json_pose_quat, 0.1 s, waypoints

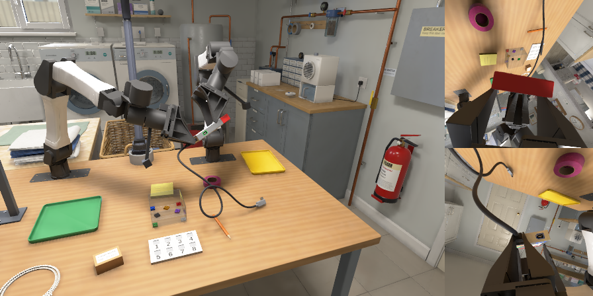R 339 171 208, 5 95 -30, -87 -11 -48, 15. L 285 252 249, 45 -52 -72, 87 9 49, 75. Camera 1089 74 523, -88 23 -41, 25 97 1
{"right": {"position": [0.339, 0.171, 0.208], "rotation": [0.520, -0.689, 0.418, 0.283], "gripper": 0.015}, "left": {"position": [0.285, 0.252, 0.249], "rotation": [0.372, 0.676, 0.636, -0.014], "gripper": 0.075}}

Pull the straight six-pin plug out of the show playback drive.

{"right": {"rotation": [0.515, -0.692, 0.424, 0.274], "gripper": 0.006}, "left": {"rotation": [0.373, 0.676, 0.635, -0.011], "gripper": 0.069}}
